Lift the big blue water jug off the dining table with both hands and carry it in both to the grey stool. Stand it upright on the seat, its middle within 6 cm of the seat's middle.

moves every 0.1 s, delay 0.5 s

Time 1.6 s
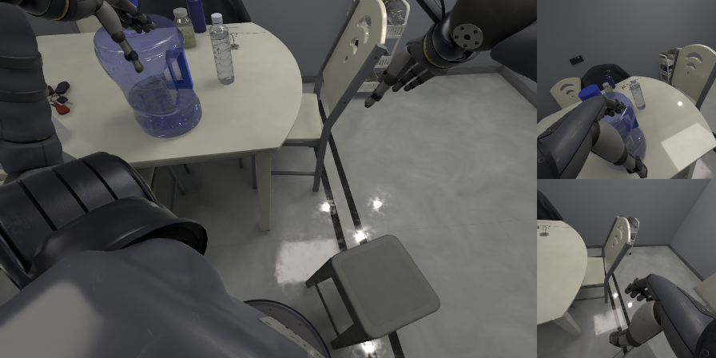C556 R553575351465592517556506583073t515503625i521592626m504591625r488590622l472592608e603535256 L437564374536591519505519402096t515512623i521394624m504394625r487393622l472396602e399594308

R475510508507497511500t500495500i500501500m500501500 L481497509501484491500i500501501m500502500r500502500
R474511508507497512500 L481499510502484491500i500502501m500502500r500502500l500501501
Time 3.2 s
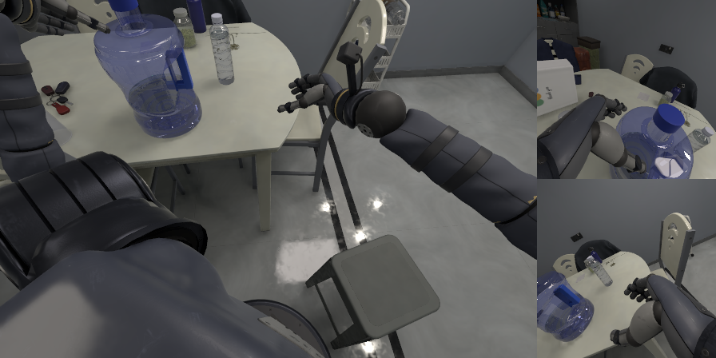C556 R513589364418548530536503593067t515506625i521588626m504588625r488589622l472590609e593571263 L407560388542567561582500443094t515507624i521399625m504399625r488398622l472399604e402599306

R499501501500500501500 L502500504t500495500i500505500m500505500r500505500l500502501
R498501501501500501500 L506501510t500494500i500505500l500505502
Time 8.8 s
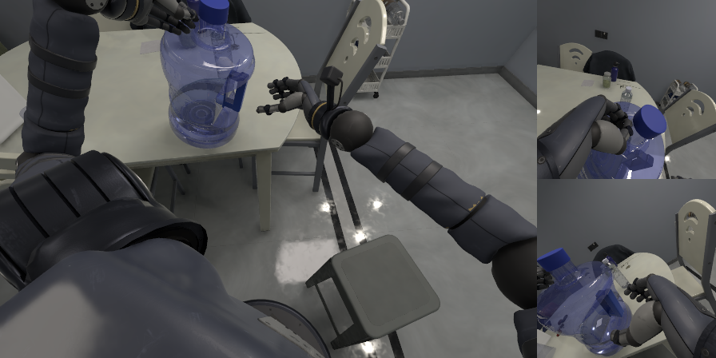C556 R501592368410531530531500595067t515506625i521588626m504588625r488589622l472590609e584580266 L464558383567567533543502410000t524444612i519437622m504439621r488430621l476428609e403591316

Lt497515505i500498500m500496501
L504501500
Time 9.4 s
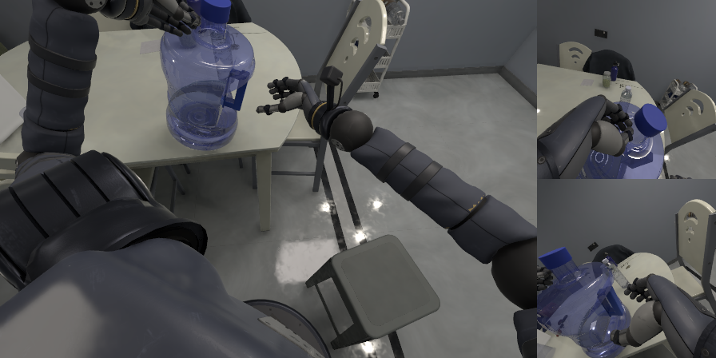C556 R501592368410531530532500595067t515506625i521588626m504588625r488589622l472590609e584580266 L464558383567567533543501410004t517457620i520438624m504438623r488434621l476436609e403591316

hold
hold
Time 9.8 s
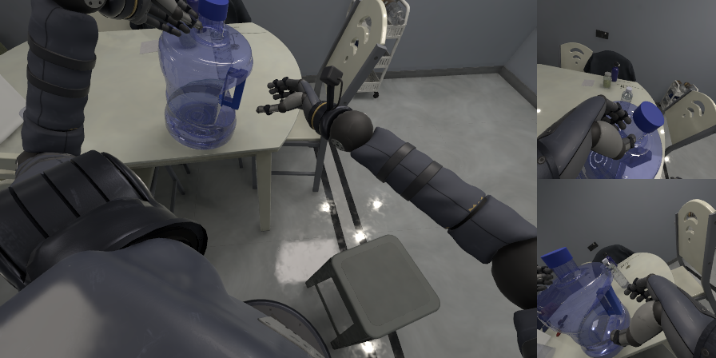C556 R501592368410531530532500595067t515506625i521588626m504588625r488589622l472590609e584580266 L464558383567566534544501410019t516466623i520431625m504435625r488434621l474436609e403591316

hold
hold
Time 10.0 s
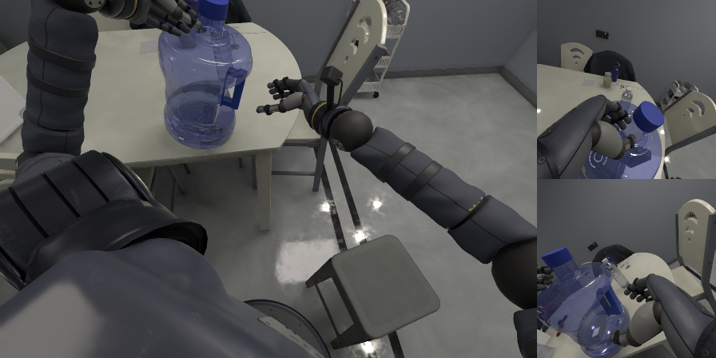C556 R501592368410531530532500595067t515506625i521588626m504588625r488589622l472590609e584580266 L464558383567566534544501410019t516467623i520431626m504435625r488434621l474436609e403591316

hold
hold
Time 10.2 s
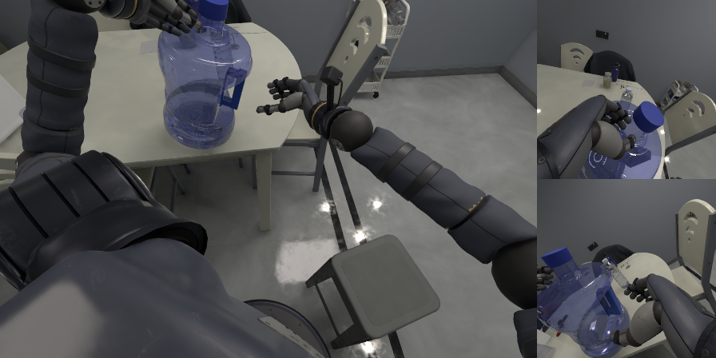C556 R501592368410531530532500595067t515506625i521588626m504588625r488589622l472590609e584580266 L464558383567566534544502410019t516467623i520431626m504435625r488434621l474436609e403591316

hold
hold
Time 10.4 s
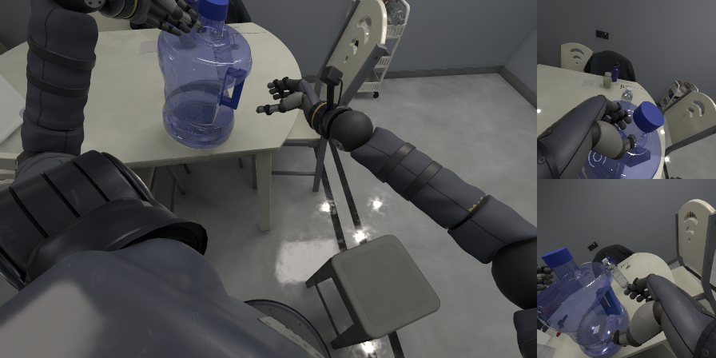C556 R501592368410531530532500595067t515506625i521588626m504588625r488589622l472590609e584580266 L464558383567566534544502410019t516467623i520431626m504435625r488434621l474436609e403591316

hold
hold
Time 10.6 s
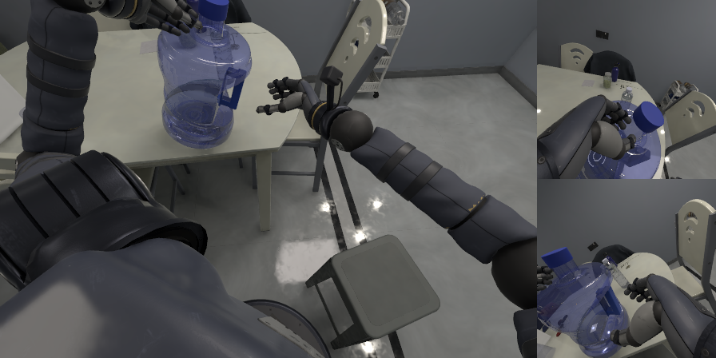C556 R501592368410531530532500595067t515506625i521588626m504588625r488589622l472590609e584580266 L464558383567567534544502410019t516467623i520431626m504435625r488434621l475436609e403591316

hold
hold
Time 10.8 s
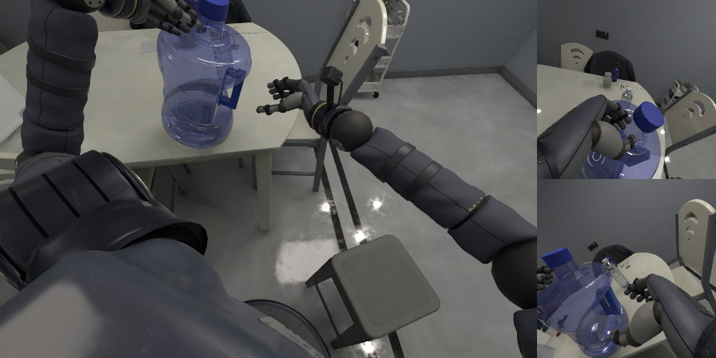C556 R501592368410531530532500595067t515506625i521588626m504588625r488589622l472590609e584580266 L464558383567567534544502410019t516467623i520431626m504435625r488434621l475436609e403591316

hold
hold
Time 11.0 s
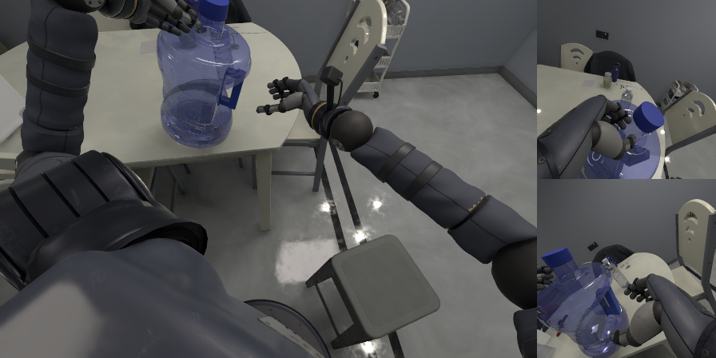C556 R501592368410531530532500595067t515506625i521588626m504588625r488589622l472590609e584580266 L464558383567567534544502410019t516467623i520431626m504435625r488434621l475436609e403591316

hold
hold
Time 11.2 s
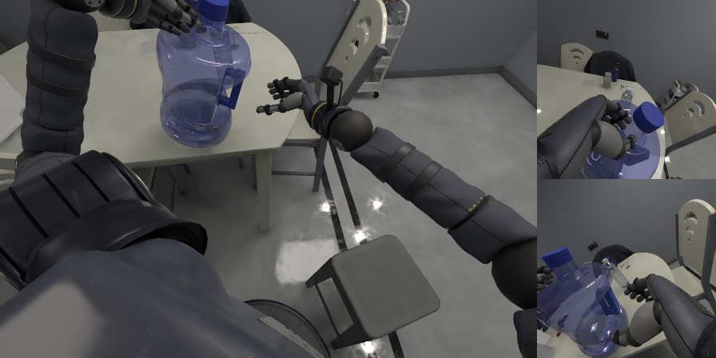C556 R501592368410531530532500595067t515506625i521588626m504588625r488589622l472590609e584580266 L464558383567567534544502410019t516467623i520431626m504435625r488434621l475436609e403591316

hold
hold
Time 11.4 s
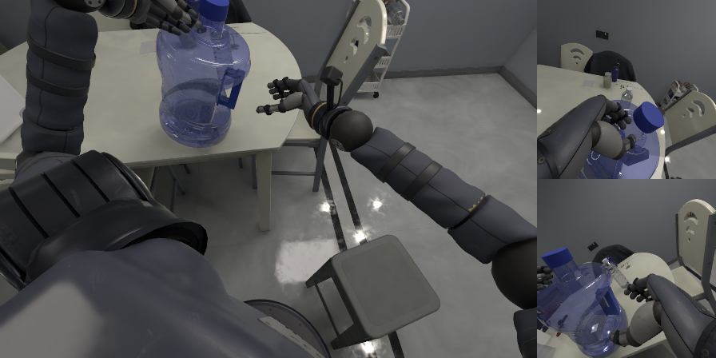C556 R501592368410531530532500595067t515506625i521588626m504588625r488589622l472590609e584580266 L464558383566567534544502410019t516467623i520431626m504435625r488434621l475437609e403590316

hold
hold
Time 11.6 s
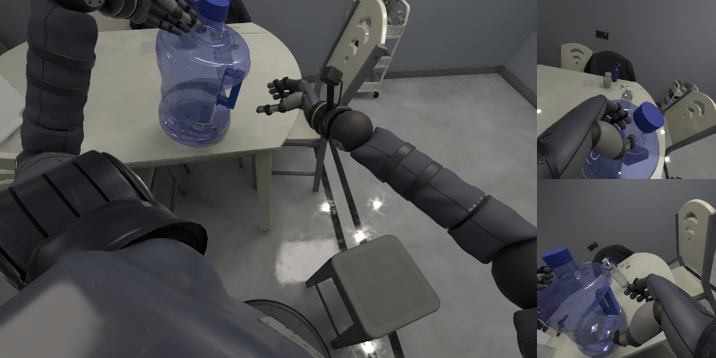C556 R501592368410531530532500595067t515506625i521588626m504588625r488589622l472590609e584580266 L464558383566567534544502410019t516467623i520431626m504435625r488434621l475437608e403590316

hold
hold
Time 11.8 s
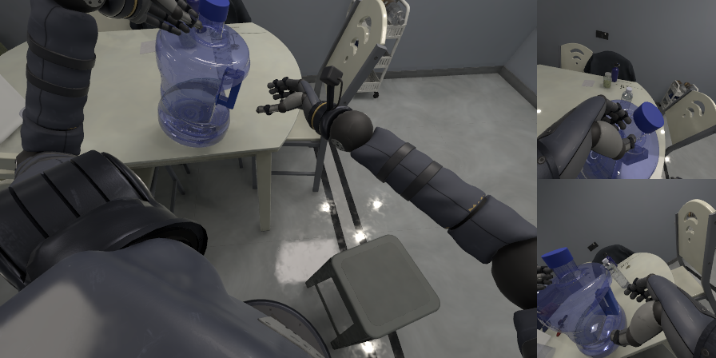C556 R501592368410531530532500595067t515506625i521588626m504588625r488589622l472590609e584580266 L464558383566567534544502410019t516467623i520431626m504435625r488434621l476437608e403590316

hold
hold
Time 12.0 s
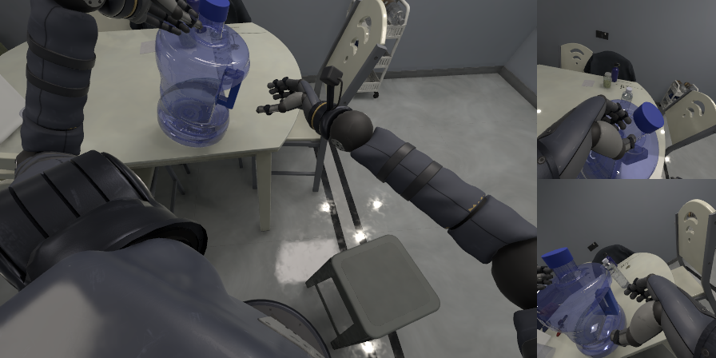C556 R501592368410531530532500595067t515506625i521588626m504588625r488589622l472590609e584580266 L464558383566567534544502410019t516467623i520431626m504435625r488434621l476437608e403590316

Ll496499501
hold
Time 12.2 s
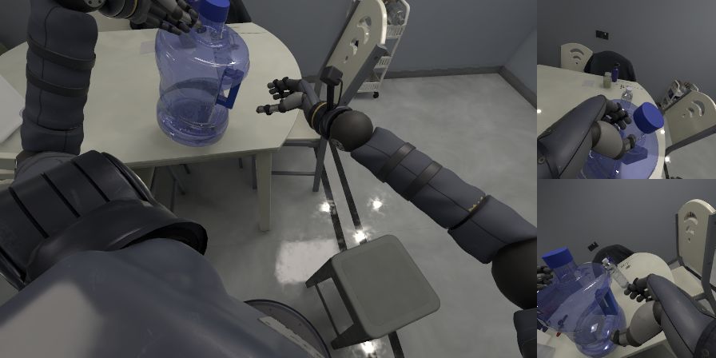C556 R501592368410531530532500595067t515506625i521588626m504588625r488589622l472590609e584580266 L464558383566567534544502410019t516467623i520431626m504435625r488434621l476437608e403590316

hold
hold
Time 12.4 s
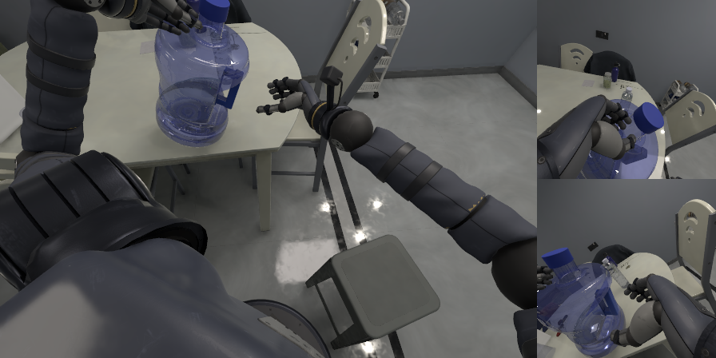C556 R501592368410531530532500595067t515506625i521588626m504588625r488589622l472590609e584580266 L464558383566567534544502410019t516467623i520431626m504435625r488434621l476437608e403590316

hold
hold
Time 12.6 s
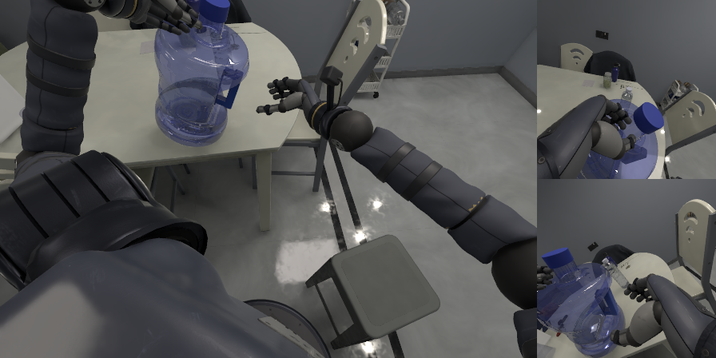C556 R501592368410531530532500595067t515506625i521588626m504588625r488589622l472590609e584580266 L464558383566567534544502410019t516467623i520432626m504435625r488434621l476437608e403590316

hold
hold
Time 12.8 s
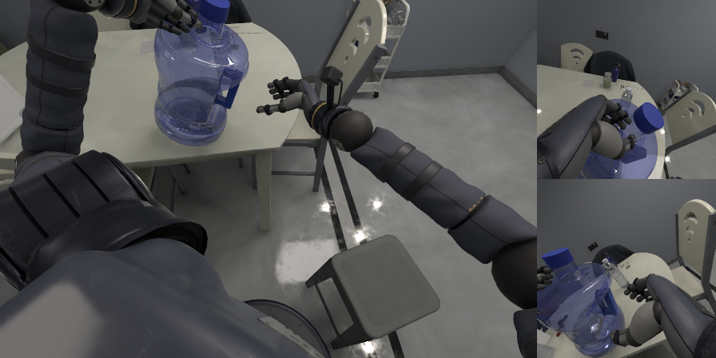C556 R501592368410531530532500595067t515506625i521588626m504588625r488589622l472590609e584580266 L464558383566567534544502410018t516467623i520432625m504435625r488434621l476437608e403590316

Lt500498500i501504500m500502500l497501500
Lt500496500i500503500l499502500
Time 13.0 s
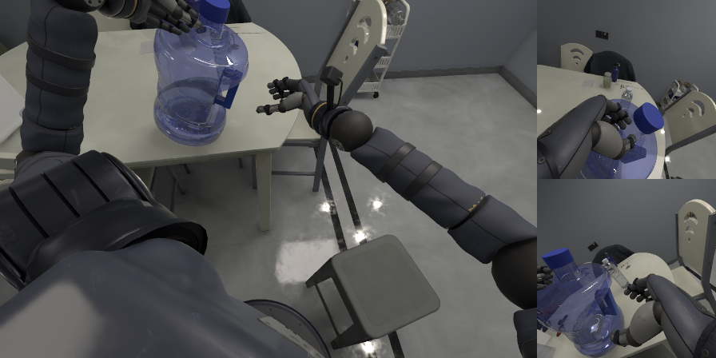C556 R501592368410531530532500595067t515506625i521588626m504588625r488589622l472590609e584580266 L464558383566567534544502410018t516467623i520432625m504435625r488434621l476438608e403590316

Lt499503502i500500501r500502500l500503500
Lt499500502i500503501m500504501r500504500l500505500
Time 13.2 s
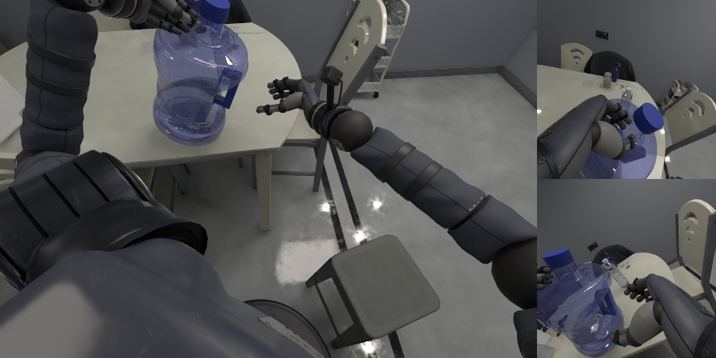C556 R501592368410531530532500595067t515506625i521588626m504588625r488589622l472590609e584580266 L464558383566567534544502410018t516467623i520432625m504435625r488434621l476438608e403590316

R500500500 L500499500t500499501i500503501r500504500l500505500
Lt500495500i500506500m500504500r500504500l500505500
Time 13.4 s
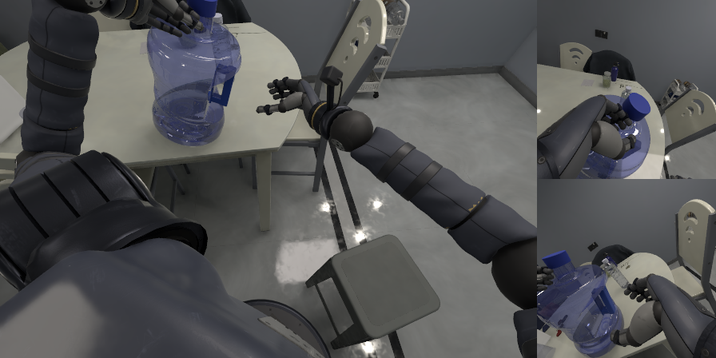C556 R501592368410531530532500595067t515506625i521588626m504588625r488589622l472590609e584580266 L465558383567567533543501410016t516467623i520436625m504435625r488434621l474436609e402591316

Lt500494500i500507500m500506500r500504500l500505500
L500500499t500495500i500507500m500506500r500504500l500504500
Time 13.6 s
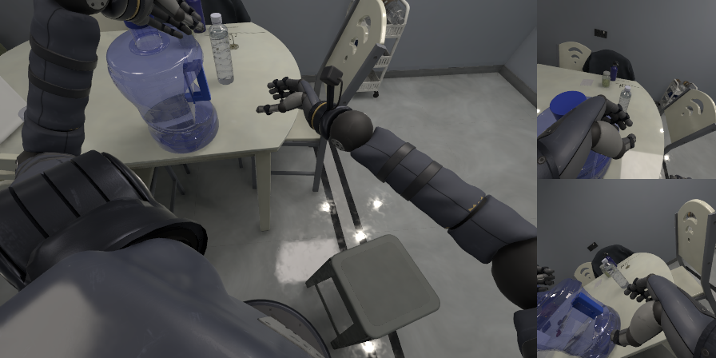C556 R501592368410531530532500595067t515506625i521588626m504588625r488589622l472590609e584580266 L465559383567567533543501410013t516465623i521438625m504436625r488433621l473437609e402591316

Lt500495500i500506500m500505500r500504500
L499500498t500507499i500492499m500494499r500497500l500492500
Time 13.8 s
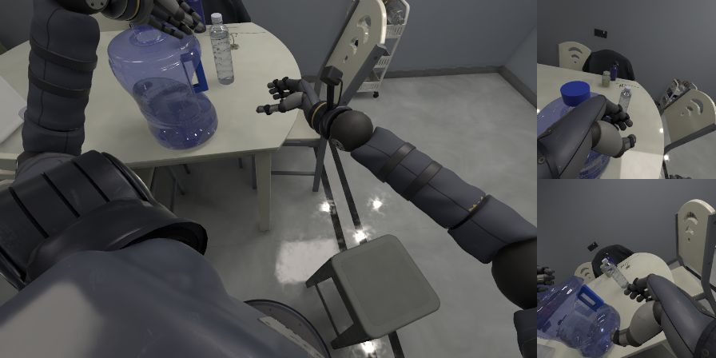C556 R501592368410531530532500595067t515506625i521588626m504588625r488589622l472590609e584580266 L465559383567567533543501410015t515467625i521438626m504437625r488435621l473440609e403591316

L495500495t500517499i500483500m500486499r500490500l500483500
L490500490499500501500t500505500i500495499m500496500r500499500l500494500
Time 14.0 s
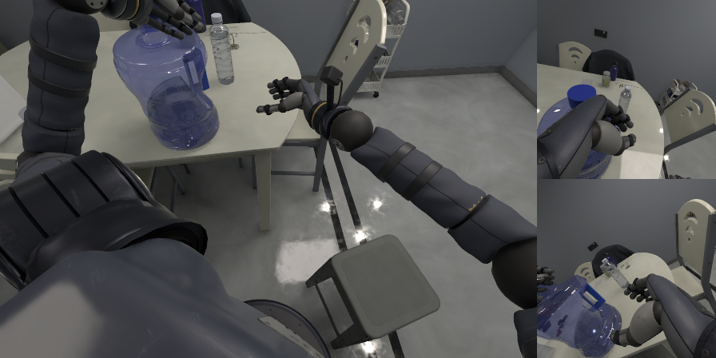C556 R501592368410531530531500595067t515506625i521588626m504588625r488589622l472590609e584580266 L465558383567567533543501410009t515464625i521441626m504440626r488438621l473443609e402591316

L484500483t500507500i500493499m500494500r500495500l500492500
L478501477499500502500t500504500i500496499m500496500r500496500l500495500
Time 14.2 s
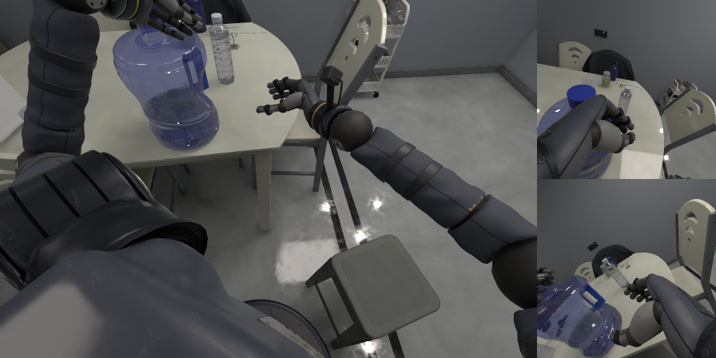C556 R501592368410531530531500595067t515506625i521588626m504588625r488589622l472590609e584580266 L465558383567567533543501410001t515461625i521445626m504444626r488440621l473446609e402591316

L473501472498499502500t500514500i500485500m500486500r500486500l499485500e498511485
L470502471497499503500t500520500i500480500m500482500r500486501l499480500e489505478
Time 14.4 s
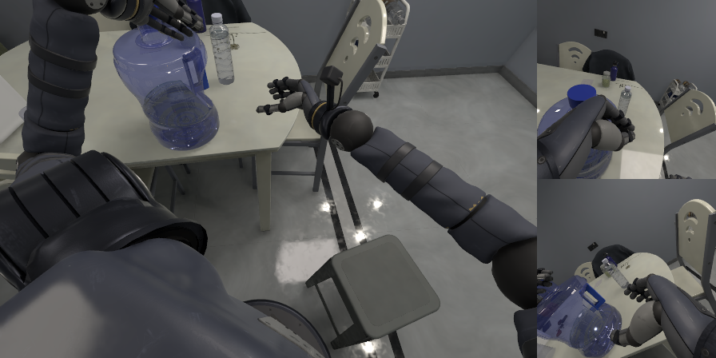C556 R501592368410531530531500595067t515506625i521588626m504588625r488589622l472590609e584580266 L465558383567567533543501410000t515460625i521447626m504445625r488441621l473445609e403591316

L467504474498500503500t500525500i500476500m500480501r500480501l499477498e485501471
L464506480498500503500t500524500i500478500m500477500r500478500l500480495e483501466
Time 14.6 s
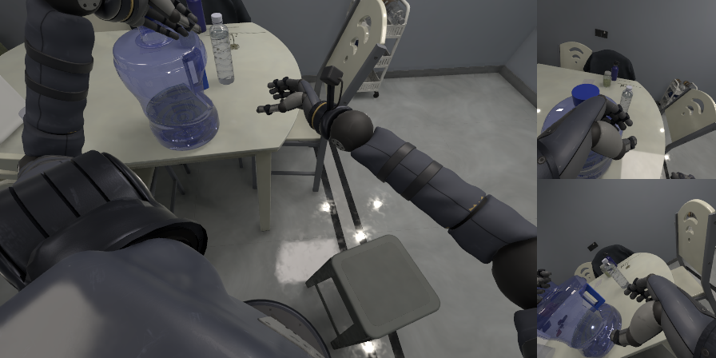C556 R501592368410531530532500595067t515506625i521588626m504588625r488589622l472590609e584580266 L462558381567567532543501410020t515471624i521435626m504436625r488435621l473434609e403592315

L462509486498500504500i500485500m500483500r500481499e483499463
L461511490497500504500e488501466
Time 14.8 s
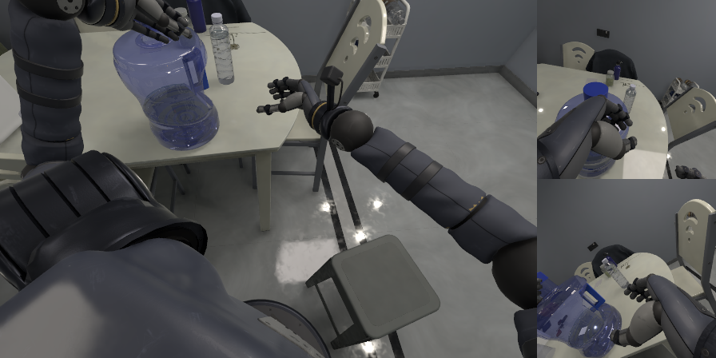C556 R501592368410531530531500595067t515506625i521588626m504588625r488589622l472590609e584580266 L458559376566568532543501410022t515472624i521435625m504435625r488434621l473432609e403596312

L461513494497500504500e491500467
L462515498498500504500e493501471
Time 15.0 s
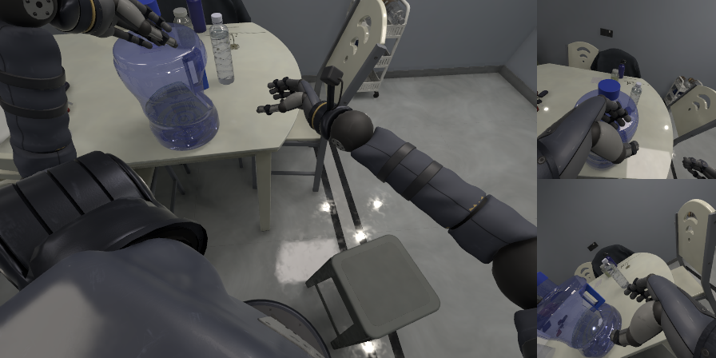C556 R501592368410531530531500595067t515506625i521588626m504588625r488589622l472590609e584580266 L451559370564570531544500410043t515482625i521424625m504425625r488425622l472421610e401597308

L464518504498500504500e497503480
L468520510498500504500
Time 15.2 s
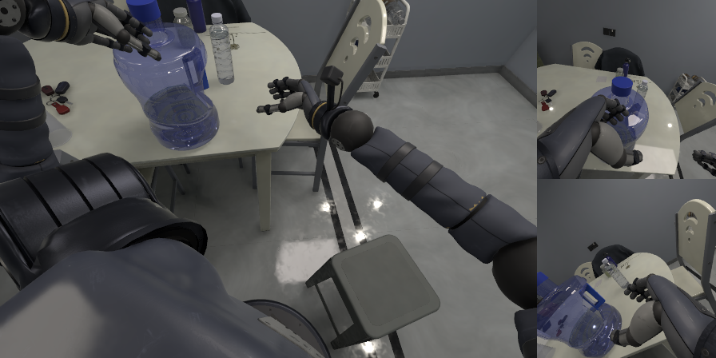C556 R501592368410531530531500595067t515506625i521588626m504588625r488589622l472590609e584580266 L443560365563572531544500410073t515498625i521408626m504411626r488412623l472406608e398597300

L472523518498500504500
L476526523498500504500
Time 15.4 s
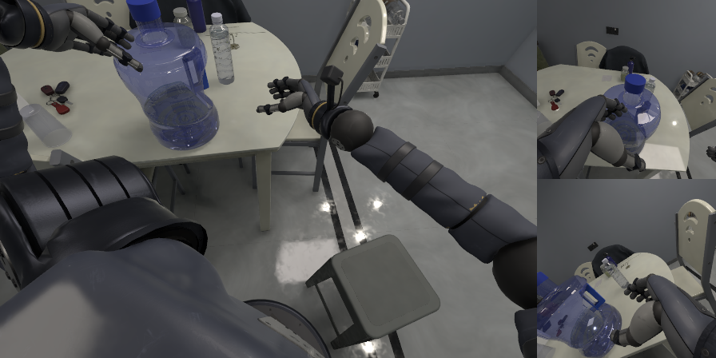C556 R501592368410531530531500595067t515506625i521588626m504588625r488589622l472590609e584580266 L434563363560574529544499410089t515505625i521401625m504402625r488402622l472401605e395598293

L478527525499500504500
L480528524499499503500
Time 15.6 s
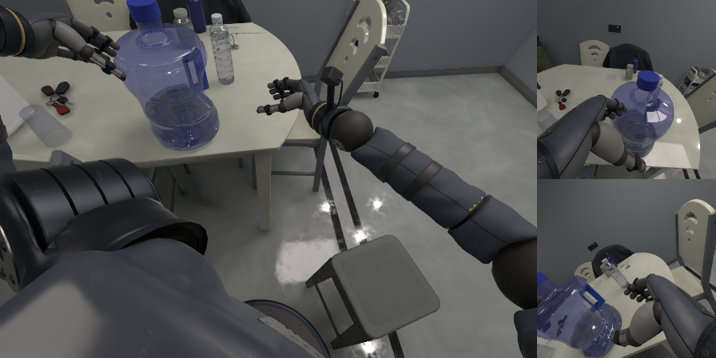C556 R501592368410531530531500595067t515506625i521588626m504588625r488589622l472590609e584580266 L426566362558576528544499410090t515506625i521401625m504401625r488401621l472401605e393598286

L485530521499499503500
L492531517
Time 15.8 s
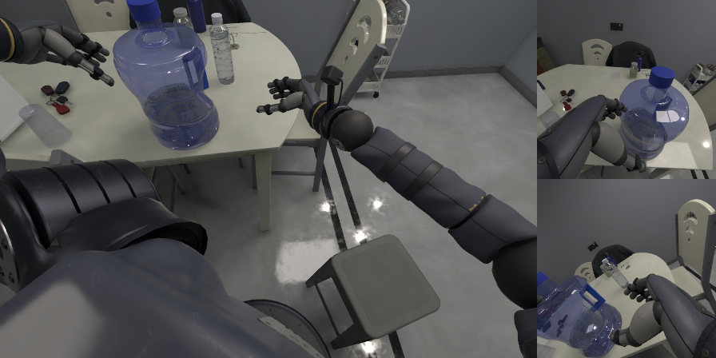C556 R501592368410531530532500595067t515506625i521588626m504588625r488589622l472590609e584580266 L418571364556578527544499410090t515506625i521401625m504401625r488401621l472401605e393599283

L499533512500500501500
L504533509500500501500
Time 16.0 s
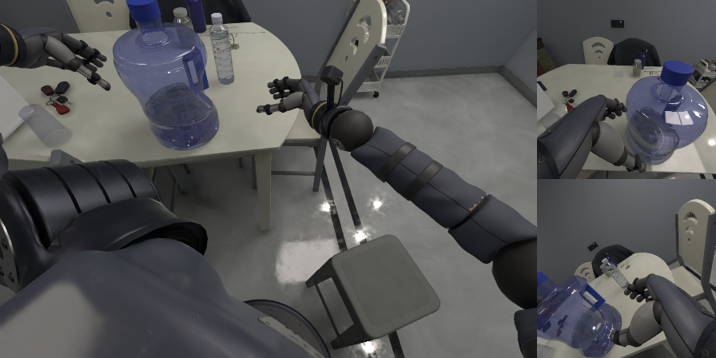C556 R501592368410531530532500595067t515506625i521588626m504588625r488589622l472590609e584580266 L413576369554580525543499410090t515506625i521401625m504401625r488401621l472401605e393599283

L508531507
L512527506
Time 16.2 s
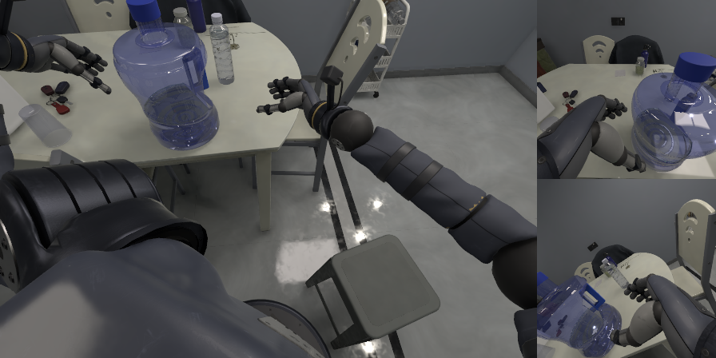C556 R501592368410531530532500595067t515506625i521588626m504588625r488589622l472590609e584580266 L408582375552582524544499410090t515506625i521401625m504401625r488401621l472401605e394599283

L515522507e506507496
L517515508500501500500
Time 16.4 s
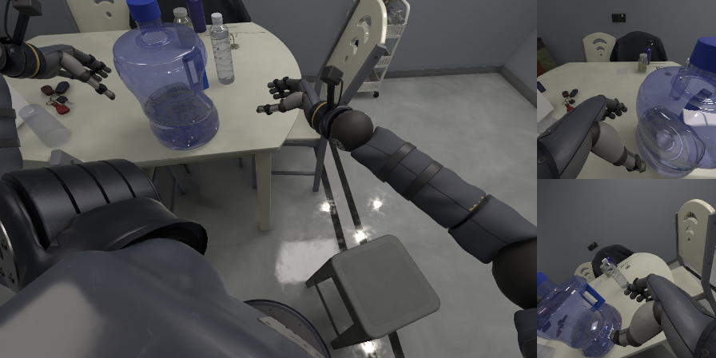C556 R501592368410531530532500595067t515506625i521588626m504588625r488589622l472590609e584580266 L406590379551583524544499410090t515506625i521401625m504401625r488401621l472401605e395601283

L519509510500504500500
L520504511500507500500
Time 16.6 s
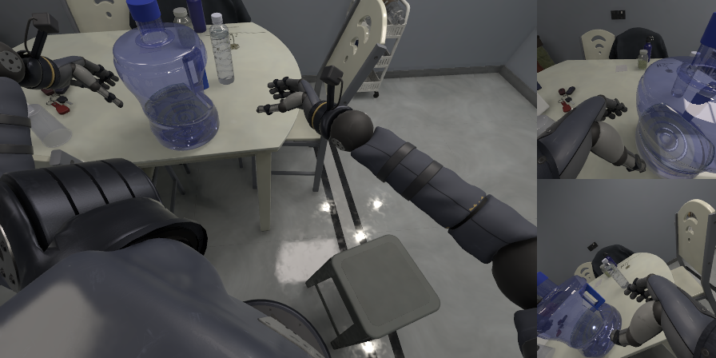C556 R501592368410531530532500595067t515506625i521588626m504588625r488589622l472590609e584580266 L407597381550583524543499410090t515506625i521401625m504401625r488401621l472401605e397603281

L519502511500509500500
L521501511500510499500i503502501
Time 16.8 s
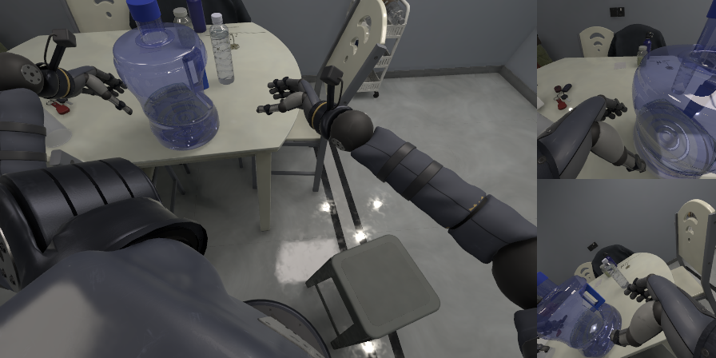C556 R501592368410531530532500595067t515506625i521588626m504588625r488589622l472590609e584580266 L409603382550583524544499410090t515506625i521401625m504401625r488401621l472401605e399606280

L521502510500509499500i505505502
R504501501 L518501507499508500500i506508503
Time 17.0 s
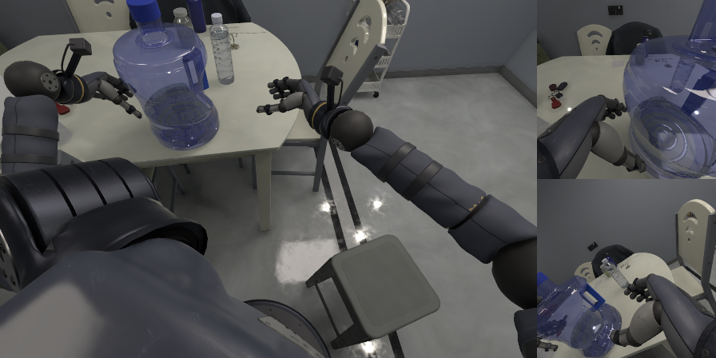C556 R501592368410531530532500595067t515506625i521588626m504588625r488589622l472590609e584580266 L413607384550583523543499410090t515506625i521401625m504401625r488401621l472401605e399607280

L513501503499506500500t500497500i507510503
L509501500t501490502i506513504m501503500
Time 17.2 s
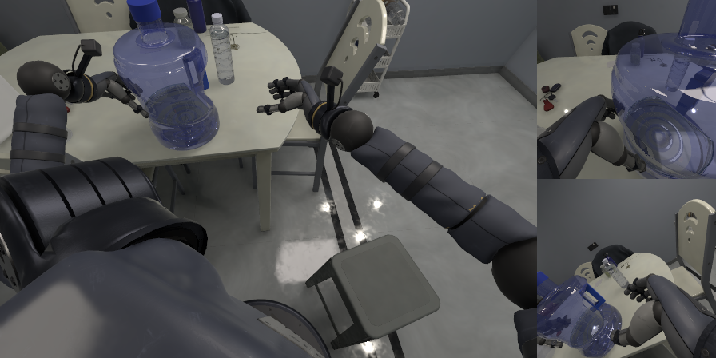C556 R501592368410531530532500595067t515506625i521588626m504588625r488589622l472590609e584580266 L416608386551583521539500408091t515506625i517399625m504401625r488401621l472401605e400607283

Lt501484502i505516504m501505500
hold
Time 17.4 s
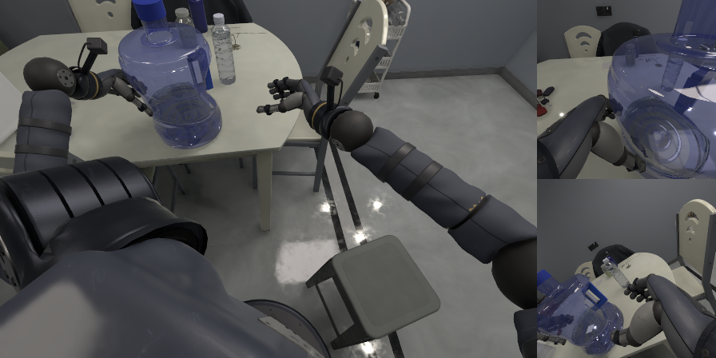C556 R501592368410532530532500595067t515506625i521588626m504588625r488589622l472590609e585580266 L419608389552583519535500406093t515506625i515395623m503400625r488401621l472401605e400606285

R501500500 L506500499499504500500t502493501i504513504m500502501
R502500501 L507500501499505500500t502499500i504511503m500499500
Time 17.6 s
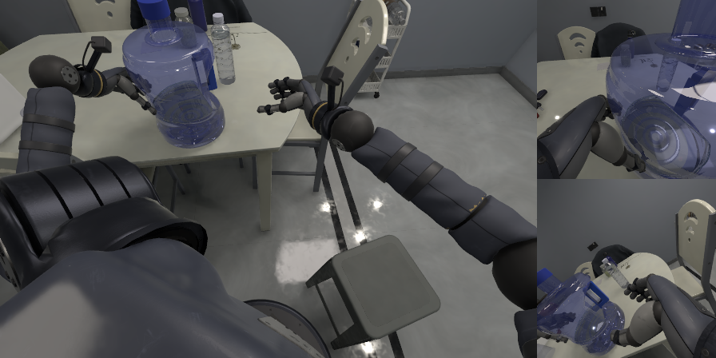C556 R502592368410532530532500595067t515506625i521588626m504588625r488589622l472590609e585580266 L421608390553583517531500405094t514506625i515393623m503400625r488401621l472401605e400605287

R504500502 L511500504500508500500t502502500i504510503
R506500503 L517501507500512500500t502504500i504509503m500498500
